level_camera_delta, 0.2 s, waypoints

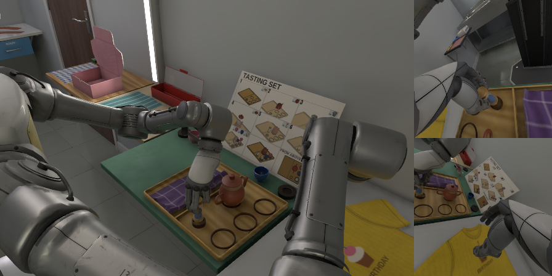R 242 486 530, 0 100 1, 8 -1 100, 65, tips 12 11 134, 26 91 135, 7 92 135, -11 43 71. L -39 612 662, -1 100 -2, 30 2 95, 23, tips 15 -30 134, 26 -69 135, 7 -69 135, -11 -47 60. Base. Camera 698, -1 52 85, 100 2 0

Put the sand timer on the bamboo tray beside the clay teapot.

R500500500t500500500i500500500r500500500 L501501501500500499486t501489497i499506498m500504498r500501500 B500500500
